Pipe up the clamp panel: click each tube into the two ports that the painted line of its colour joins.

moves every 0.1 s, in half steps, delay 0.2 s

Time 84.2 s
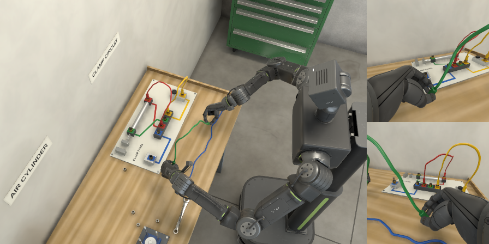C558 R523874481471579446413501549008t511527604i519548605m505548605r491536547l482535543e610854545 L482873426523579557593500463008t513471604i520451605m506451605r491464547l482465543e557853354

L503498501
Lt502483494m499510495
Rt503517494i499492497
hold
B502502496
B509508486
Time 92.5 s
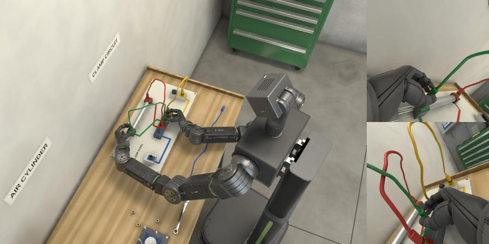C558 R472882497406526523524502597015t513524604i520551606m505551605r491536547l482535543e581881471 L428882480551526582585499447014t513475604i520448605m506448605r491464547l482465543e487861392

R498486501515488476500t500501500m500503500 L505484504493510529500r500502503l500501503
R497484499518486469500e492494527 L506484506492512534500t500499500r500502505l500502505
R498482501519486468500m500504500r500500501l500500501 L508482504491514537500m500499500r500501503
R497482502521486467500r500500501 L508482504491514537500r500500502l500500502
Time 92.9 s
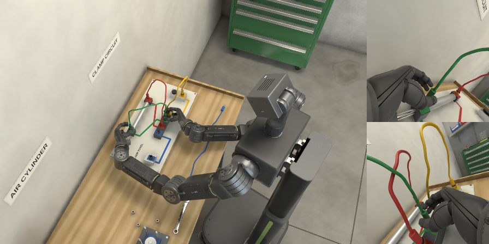C558 R472880496408535520519493598018t513523604i520554606m505552605r491535548l481535544e581880473 L428880480551535579582508443019t513477604i520445605m506446605r491466549l482466545e486860392

R496482501521486467500r500500501l500500501 L506480506490514538500r500500502l501500501
R496484498520484465500m500500501r500499504l501498503 L508480504490514538500l501500501
R496482498518484466500l501499503 L508482504491516537500r500500502l501501502
R496482501519486468500 L508484504490514536500r500500502l500500501
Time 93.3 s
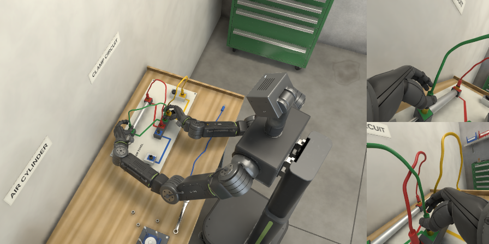C558 R471878496416551518507478597018t513524604i520554606m505555605r491535549l481535545e579879477 L429878481547551572573522436019t513476604i520445605m506445605r491466553l482467548e485858391

R496484501515488473500i500501500r500500502l500500502 L508486504492512532500l500500501
R497488499513490479500 L507488503494510523500
R500492500508494487500r500500502 L506492501497506514500r500500501
Rm500501499l500500501
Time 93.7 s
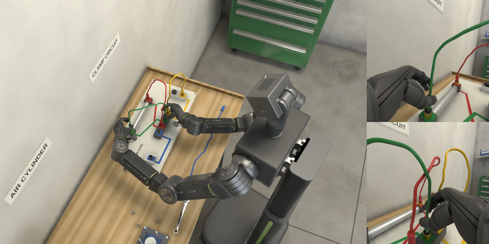C558 R470876496426565517494468594018t513524604i520555606m505555606r492534553l482534548e576877481 L429876481541564565561533428019t513476604i520445605m506445605r492466555l482467550e483857390

Rr500500502
hold
Rm501501500l501500501
Rt500502500i500496499m500499500l501499501 Lt500497500i500503500m499502500
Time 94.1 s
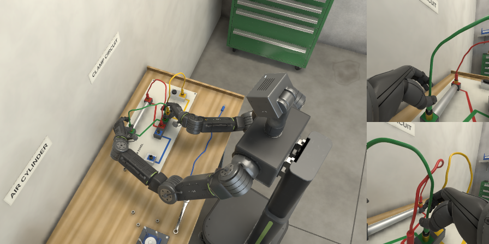C558 R470875496428567518491465593019t513524604i520555606m505555605r492534555l482534549e575877482 L430875481539567563559535427019t513476604i520445605m506445605r492466556l482467550e483856390

R504500499t500504500i500494499m500496500 Lt500495500i500505500m499504500
R506498498i500494500
R506500498t500504500m500496500 L503498501t500495500i499505500m500504500
R506500498t500504500i500496500m500496500 Lt500496500i499505500m500504500
Ri500495500m500496500 Lt500496500i500505500m500504500
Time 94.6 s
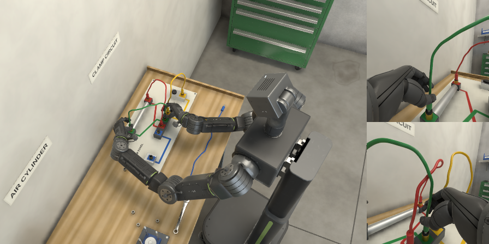C558 R470875496428567518491465593010t513528604i520549605m505551605r492534555l482533550e575877482 L430876481539567563559535427009t513472604i520450605m505449605r492466556l482467550e483856390

Rt500504500i500495500m500496500 Lt500495500i500506500m500504500
Rt500504500i500495500m500496500 L503498501t500495500i500506500m500504501
R501500502t500504500i500494499m500496500 L501500502t500493499i500507498m500504500
R498504504t500505500i500494498m500496500 L500506500t500497499i499508498m500505500
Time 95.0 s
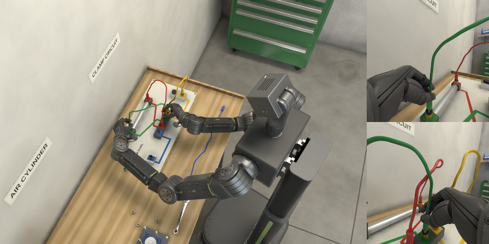C558 R471875496428567518491465593003t513531604i520545606m505547605r492534555l482533550e576877481 L429875481539567563559535427004t513470605i521453606m505453605r492466556l482467550e483856390

R494508506t500506500i499494498m500495500 L500510500i499503499m500506500
R496512505t500502499m500495500e497496509 L500512500
R498512504t500505498i499499500m500498499e498498508 L500514500t500494499i498504499m500502499
R499512503t501517494i497494498m499493496r500500499l500500499 Lt501482495i497509497m499506496r500500499l500500499
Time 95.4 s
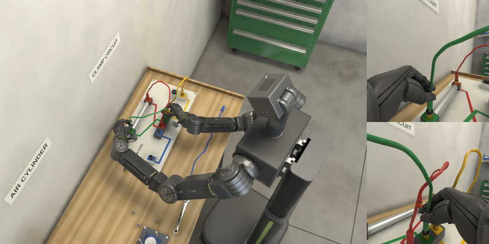C558 R470876496428567518491465593000t513531606i521541605m505545606r492534555l482533550e575877482 L429876481539566564559535427002t513471606i521456606m505457606r492466556l482467550e483856391

Rt502528488i496489495m499489493r500500497l500500498 Lt502472488i496513494m499511492r500500497l501500498
Rt503533483i494485493m498484491 L499512503t503467483i495517492m498516490
Ri494486493l501500498 Lm499516490l501500498
Ri494489494r500500498l501501498 Lr500500498l501500498
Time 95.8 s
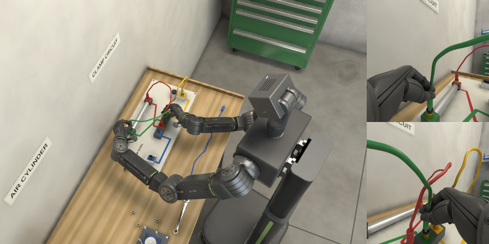C558 R470876496428567518491465593000t514533605i522539605m507546606r492534554l482533549e575877483 L429876481539566564559535427000t513467605i519459605m504456606r492466554l482467549e483856391

Rr500500498 Lr500500498
Ri495488494r500500498l500500498 Lr500500498l500500498
Rr500500498l500500498 Lr500500498l500500498
Rt504533482i495486493m497482490r500500498 Lt504468482i495517492m498517489r500500498
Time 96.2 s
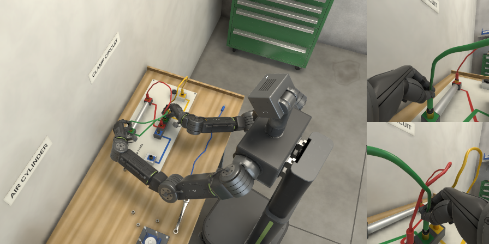C558 R470876496428567518491465593000t513534605i519540604m506546606r492534551l483534546e575877483 L429876481539566564559535427000t514466605i519459605m506456606r492466551l483467546e483856392

R498512504t504535480m497481490r500500498l500500498 L501514502t504466480i495518491m498518488r500500498l500499498
R499516506m497481489r500501498l500501498 L502518503r500499498
R497522507t504535479i494486492 L501524504
R496526508 L501530504l500499499
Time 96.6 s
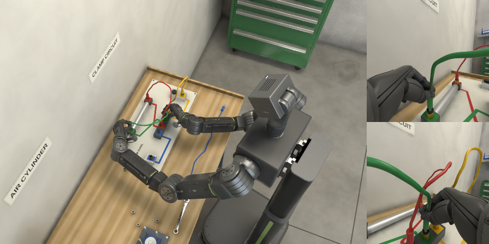C558 R470876496428567518491465593000t513534605i520539605m506546606r492534549l482533544e575877483 L429876481539566564559535427000t514465604i520459605m505456606r492467549l482467544e483856392

R494528506r500501499l500501499 L499530503r500499499
R493528504 L498530501
R492526503 L497524502
Lr499499499
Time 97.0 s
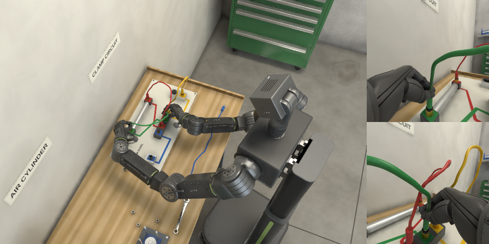C558 R470878496427566518491465593000t513535604i520539604m506547605r492536547l482535543e575877482 L429878481539566564559536427000t514465604i520459605m505456606r492465548l482465543e483856393

Rt504534480 L498526501
R493522504
Lr500499500
hold
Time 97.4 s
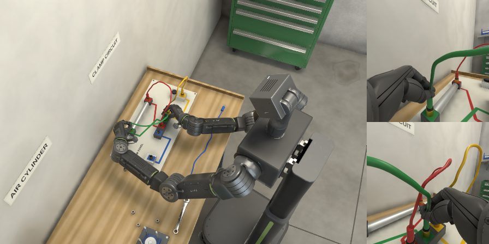C558 R470878496427566518491465593000t514536604i520539604m506547605r492536547l482535542e575877482 L429878481539566564559536427000t514465604i520459605m505456606r491464547l482465543e483856393

hold
R496516505t504531482i495488494m497482491l500500501 L499522503t503470483i495515492m498516490
R498512504t501516492i498497498m498492496r500500502l501499503 L501516502t501484492i498505497m499506495r500502502l501501502
R499506503t500496499i500511501m499504499r500499503l501498506 L502506503t499504499i500491500m500493499r500502506l501501505
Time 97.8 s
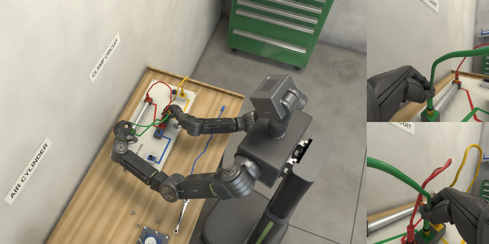C558 R470878496427566518491465593000t514536604i520539604m506547605r492536547l482535543e575877482 L429878481539566564559536428000t514465604i520459605m505456606r491464547l482465543e483856393

R501498502t499487500i501516501m500510500r500499505l500499504 L504498502t499513500i501485500m500488499r500502507l500501504
R503494501t499484501i501518501m500511501l500499502 L502492503t498516501i500484500m500488500
R506490501t497483501i500511500m500510501l500500501 L503488501t496516501i500490500r500500503l500500501
R512490499t499494500i499504500m499506500r500500502l500500501 L502486496t498507500i499497500m500497500r500500502l500500501
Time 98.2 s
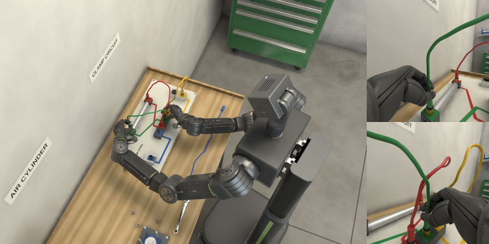C558 R470878496428567518490465593009t514530604i521551605m506552605r492535551l482533547e575877482 L429878481539566563559535427009t515470603i520449605m505448605r492466553l482466547e483857391

R519490499t500499500i499500500 L499490488t500501500l500500501
R527490497t500502500r500500502l500500501 L491490482t500497500m500501500l500500501
R537488497t500502500i500499500l500500501 L484488472l500500501
R548482497498500501500m500500501 L483482463499498498500
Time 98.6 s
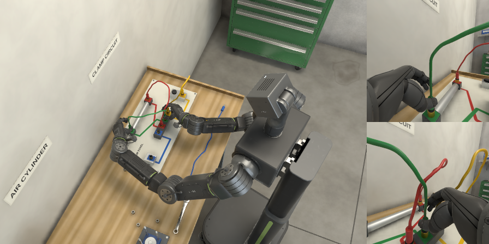C558 R471877496428567518490465593025t513520604i520557605m505559605r492535554l482533548e576877482 L428876480539567563559535427025t512480604i520443605m505443605r492466555l482467548e483856390

R559480499496498501500m500499500r500499501l500500501e544512497 L486480454498494497500e490494461
R570482511490496499500e556514494 L501482448493486493500l501500501
R576488524484494498500m500499500 L518488447489480488500
R579496539481494496500m500499500 L535496448487472485500
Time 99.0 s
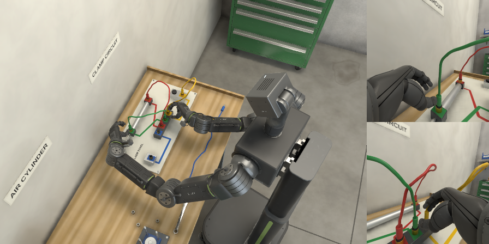C558 R482873496428568515489468594023t513522604i520557605m505559605r492534555l482533550e585880482 L425873472538567564562532429022t512478604i520443605m505443605r492466556l482467549e481855383

R580500547477494494500m500498500e570496547 L546500450487468480500l500501501
R581502552475492495500e573488559 L551502451486466478500
R581502552475492495500e578484559 L551502451486466478500
R579502550475490495500e579480553 L553502450484466480500
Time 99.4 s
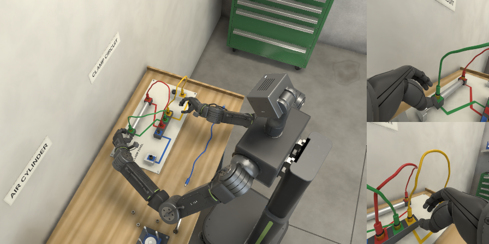C558 R494873502429571504485480597023t513522604i520557605m505557605r492534555l482533550e595881485 L430873463534568564576521438022t512478604i520443605m505443605r492466556l482467550e484858370

R580500547477490491500e581472552 L554500447485466481500
R578500544483486490500e580464555 L560500438483468485500
R576500541488482486500 L566500429482470491500
R572498536496476483500 L575500418479472497500e551498422
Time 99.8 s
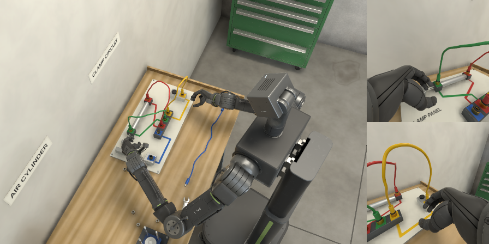C558 R510873511433573487477497597022t513522604i520557605m505557605r492534555l482533550e614875498 L441873452527572564590504457022t512478604i520443605m505443605r492466556l482468550e491858352

R571498530502472482500 L582498411479474502500e557494420
R566498526507470481500 L583498408479476505500
R561498522507472481500 L579498413479478505500
R548498518507478486500 L561500430483482504500
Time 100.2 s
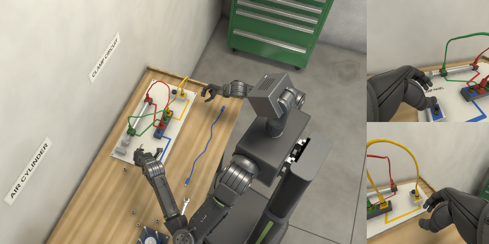C558 R522874517443579477463500593022t513522604i520557605m505557605r492534555l482533550e625867506 L453873439518578560596500471022t512478604i520443605m505443605r492466556l482468550e498858341

R533498514505484489500 L543500452487488502500
R517498508 L523502473
R507500503
hold
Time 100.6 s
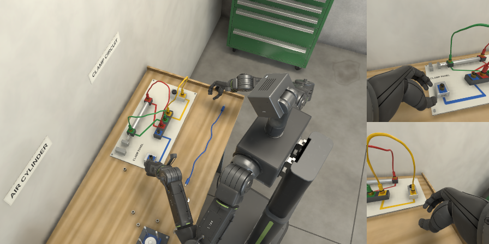C558 R530873520453584474451500587022t513522604i520557605m505557605r492534555l482533550e635856513 L463873427510584553598501481022t512478604i520443605m505443605r492466556l482468550e507855330

hold
hold
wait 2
L501500497
R501500497
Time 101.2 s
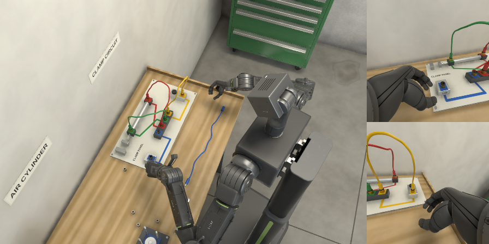C558 R530874520454585473451500587022t513522604i520557605m505557605r492534555l482533550e636855514 L463874426510585552598500482022t512478604i520443605m505443605r492466556l482468550e508854330

hold
hold
L502500499
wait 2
L502500499 B497499503
B490497513
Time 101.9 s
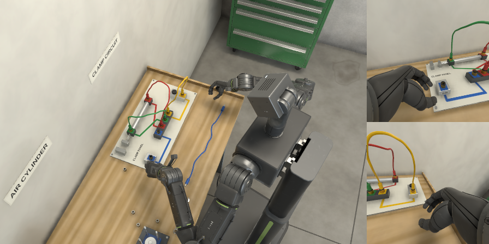C558 R530874520454585473451500587022t513522604i520557605m505557605r492534555l482533550e636855514 L463874426510585552598500482022t512478604i520443605m505443605r492466556l482468550e508854329

B480493528
B469489542
B460486553
B453483562
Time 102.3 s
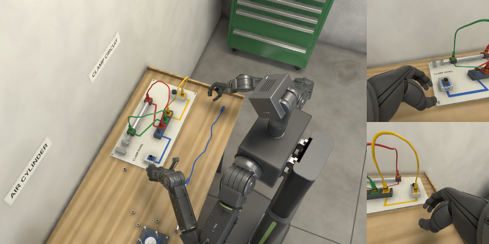C558 R529874515456585471446501584022t513522604i520557605m505557605r492534555l482533550e637855515 L468874418507585553599499487022t512478604i520443605m505443605r492466556l482468550e523854321

B449481569
B447479572
B447479572
B449481569
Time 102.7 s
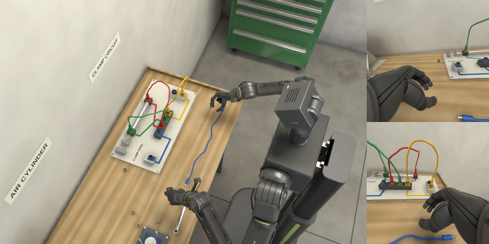C558 R533873496462585463431500572022t513522604i520557605m505557605r492534555l482533550e637855518 L492874389497584553600500507022t512478604i520443605m505443605r492466556l482468550e565854305

R502500503 B454483563
B461485554
B469488542
B478493529
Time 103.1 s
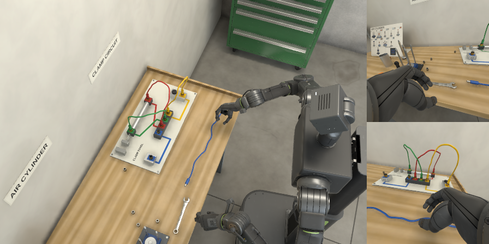C558 R539873481469585456419500558022t513522604i520557605m505557605r492534555l482533550e637856521 L518874368487584552597500525022t512478604i520443605m505443605r492466556l482468550e599854299

B489497515
hold
hold
hold
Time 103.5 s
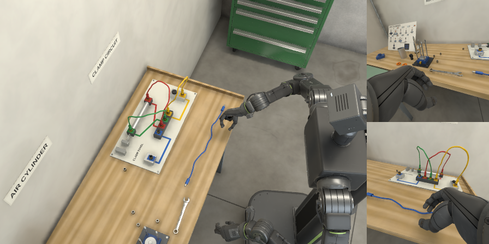C558 R544873474473584454413500550022t513522604i520557605m505557605r492534555l482533550e637855522 L534873359482585550594500534022t512478604i520443605m505443605r492466556l482468550e620854298

hold
hold
hold
hold
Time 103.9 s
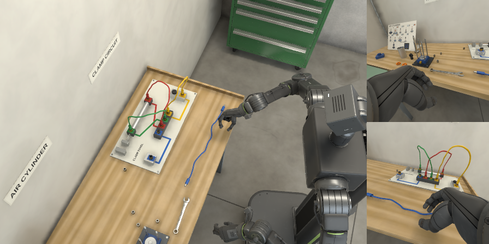C558 R542874474474585454414501550022t513522604i520557605m505557605r492534555l482533550e637855522 L532874359482585550594500534022t512478604i520443605m505443605r492466556l482468550e620854298

hold
R502500506502500499500t500498500i500502500m500502500 L492500503497502499500t500502500i500498500m500498500
R503498515505500497500 L482498509493506500500
R502500528511498495500 L466498518487514502500
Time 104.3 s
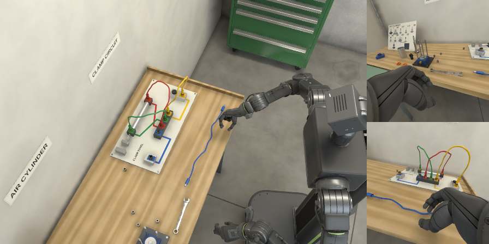C558 R543874474474585454414500550022t513522604i520557605m505557605r492534555l482533550e637855522 L532874359482585550594500534022t512478604i520443605m505443605r492466556l482468550e620854298

R499500542516498492500 L450500526482520502500
R498502554521498488500 L435500536477524501500
R500504560524498486500 L426502545472528502500
R500506565527498487500 L426502552471530503500
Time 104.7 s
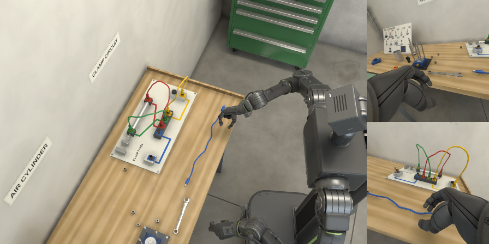C558 R543874479477589460413500549026t512520604i520558605m505558605r492534555l482533550e636851526 L525874362486589544597503525026t512480604i520441605m505441605r492466556l482468550e607856301

R502508564527498487500 L430504557469530504500
R504510563527498487500e488448529 L437508564469530504500
R504514560526498485500e487442531 L443512570471530503500
R504516560527498487500e487450523 L449516578471532503500
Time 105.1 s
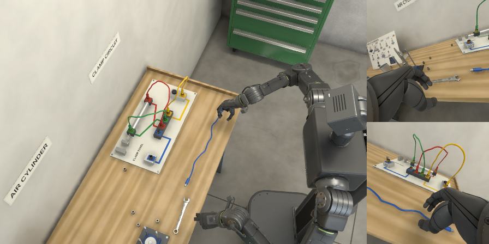C558 R542875490485595473413500548026t512520604i520559605m505559605r492534555l482533550e635845529 L513875370491595531599506509026t512480604i520441605m505441605r492466556l482468550e594857308

R503520558527498487500 L456520585471532503500
R505524557527498487500 L465526591471530503500
R506526556526498485500 L471528597471530503500
R508528552526498485500 L478530604469530504500
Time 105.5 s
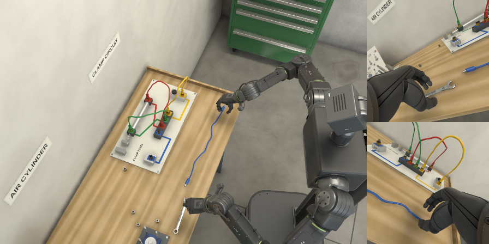C558 R543879501494599489412500547026t512520604i520559605m505559605r492534555l482533550e633837534 L503879383495599514599507487026t512480604i520441605m505441605r492466556l482468550e579857321

R507530550527498487500 L483532608471530503500
R507530546525498488500 L487532603473528503500
R507526539521498488500 L491528590478526503500
R506520527516498492500 L495522568482520502500
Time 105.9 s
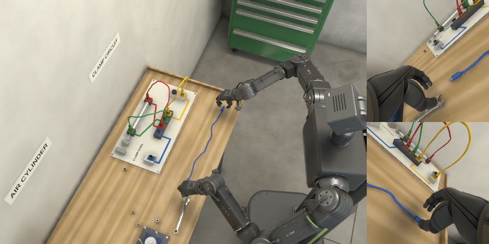C558 R544884512503600505411500546026t512520604i520559605m505559605r492534555l482533550e632836534 L498884401494600495595504468026t512480604i520441605m505441605r492466556l482468550e569857337

R506512516511500495500 L500514546489512502500
R504506507 L503508522494506502500
hold
hold
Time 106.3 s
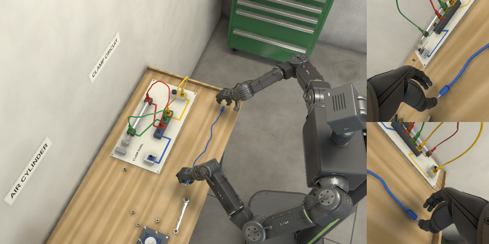C558 R545889519509598516411500545026t512520604i520559605m505559605r492534555l482533550e631837534 L496889414492598484590500456026t512480604i520441605m505441605r492466556l482468550e564855349

L502498499
hold
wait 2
R501496497
L502498496
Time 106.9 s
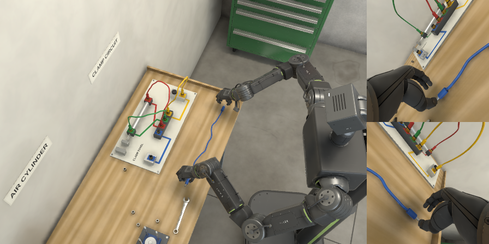C558 R545889519509598517411500545026t512520604i520559605m505559605r492534555l482533550e631837534 L496889416491598483589500455026t512480604i520441605m505441605r492466556l482468550e564855351

hold
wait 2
R502506492500498500500 L503506501
R498514487501494502500 L505514504501500502500
R498524482502492503500 L510524508501498502500
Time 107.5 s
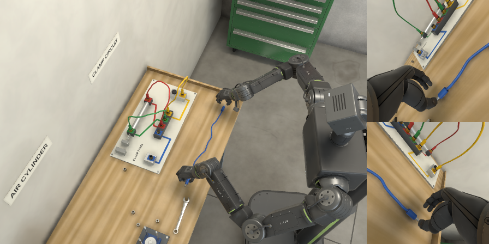C558 R545889519509598517411500545026t512520604i520559605m505559605r492534555l482533550e631837534 L496889415492598483589500455026t512480604i520441605m505441605r492466556l482468550e564855350

R497530481502492503500 L511532509502498503500
R499532484 L509532506
R501528490 L506528501
R501520494500498500500 L503520501
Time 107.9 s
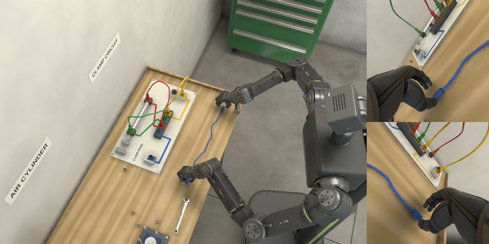C558 R544894516507598518409499541026t512520604i520559605m505559605r492534555l482533550e631841532 L498894417491598483590501456026t512480604i520441605m505441605r492466556l482468550e566858352

R503512498 L502514499
R502506499
hold
hold
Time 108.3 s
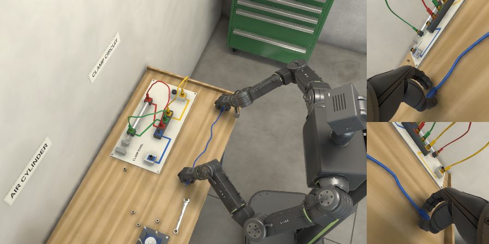C558 R544897516507598518408499540026t512520604i520559605m505559605r492534555l482533550e631843531 L498897417490598484590501456026t512480604i520441605m505441605r492466556l482468550e566859352

hold
Rt500505500i500496500m500495500 Lt500495500i500504500m500504500
hold
Ri500496500m500495500 Lm500504500
Rt500504500i500495500m500495500 Lt500496500i500504500m500504500
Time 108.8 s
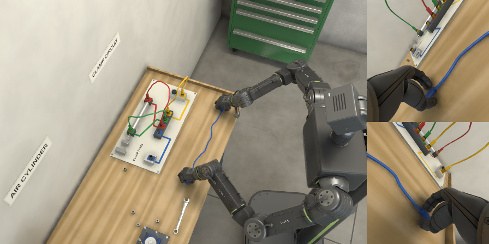C558 R544898516506598518408498540020t513523604i520556605m505555605r492534555l482533550e631843531 L498898417490598484590502456020t512477604i520444605m505444605r492466556l482468550e566859352

Rt500503500i500495500m500495500 Li500504500m500504500
Rt500503500i500495500m500495500 Lt500497500i500504500m500504500
Rt500504500i500495500m500495500 Lt500497500i500504500m500504500
Rt500499500i500494500m500500499 Lt500501500i500504500m500504500
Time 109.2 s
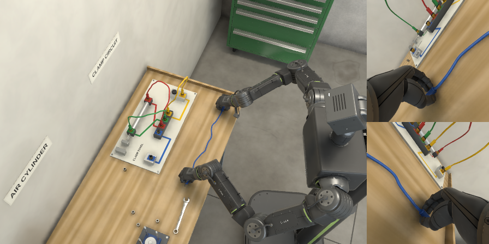C558 R544898516506598518408498540012t513526604i520552605m505550605r492534555l482533550e631843531 L498898417490598484590502456013t512473604i520447605m505448605r492466556l482468550e566859352

Rt500501499i500498499m500498499 Li500505500m500499500
R503500498t501508497i499496498m500496498r500500499 Lt501495499i500502499m500501499l500500499
Rt502517495i498495497m500492497r500500497l501500498 Lt501486496i499503498m500504498r500500498l500500498
Rt502519493i498492497m500491496 Lt502480493i499506497m500508496l501500498
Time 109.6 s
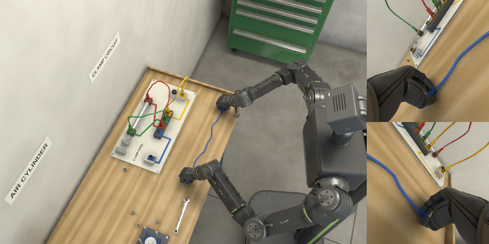C558 R544898516506598518408498540010t513526604i520549605m505549605r492534555l482533550e631843531 L498898417490598484590502456011t512474604i520451606m505450605r492466556l482468550e566859352

Rt502518494 Li499507497r500500497l501499498
Rr500500498l500500498 Lt502484494i499508497m499508496l501499498
Rr500500498 L502500499r500500498l501500498
Rr500500498l500500498 Lr500500498l500500498
Rr500500498l500501498 Lr500500498l500500498
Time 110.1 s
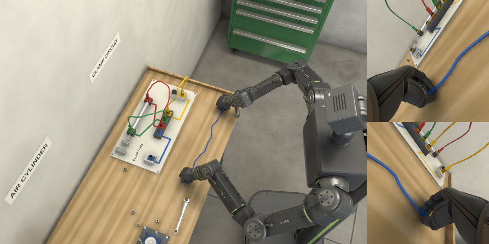C558 R544898516506598518408499540008t513528604i519549605m506548605r492534552l482533547e631843531 L498898417490598484590502456008t512471604i520450605m505450604r492466553l483467547e566859352

hold
R501496497r500500498l500501498 L502496499m500508497r500500498l500500498
R501492497 L502492499
R499484496498502501500 L502482499503498498500
R497472492492504503500r499501499l500501499 L502472499507498496500r500499498l500499499e488488493
R494464487486510504500 L502464499512498492500
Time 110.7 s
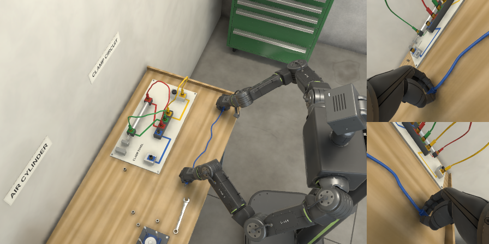C558 R544897516507598518408499540008t513528604i520549605m506548605r492533549l482535544e631843531 L498897418490598484590502456008t512471604i520450605m506450605r492466550l482467544e566859352

R489458481480514509500 L502458499518498488500
R485458474475518512500 L501456502526498485500
R483458471471520517500r500501499 L501458502530498484500
R482458469469522518500e496502498 L502458503533496485500
